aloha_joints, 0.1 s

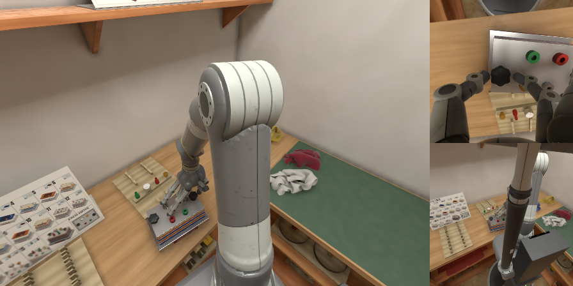R joints 28 15 16 131 -13 41 -113, 441 -71 1013, 0 5 -100, -4 100 5, 43, tips 0 -34 176, 30 124 157, 0 32 178, -30 124 157. Torso joints 841. Base. Head -35 41. Camera 9 109 1719, 62 -43 -66, -57 -82 0
[0.484, 0.266, 0.284, 2.284, -0.221, 0.714, -1.975, 0.29, 0.000, -0.034, 0.176, 0.030, 0.124, 0.157, 0.000, 0.032, 0.178, -0.030, 0.124, 0.157, 0.841, 0.000, 0.000, 0.000, -0.604, 0.720]

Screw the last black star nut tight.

[0.553, 0.284, 0.368, 2.267, -0.291, 0.749, -2.381, 0.28, 0.000, -0.035, 0.176, 0.030, 0.125, 0.157, 0.000, 0.032, 0.178, -0.030, 0.124, 0.158, 0.841, 0.000, 0.000, 0.000, -0.603, 0.720]
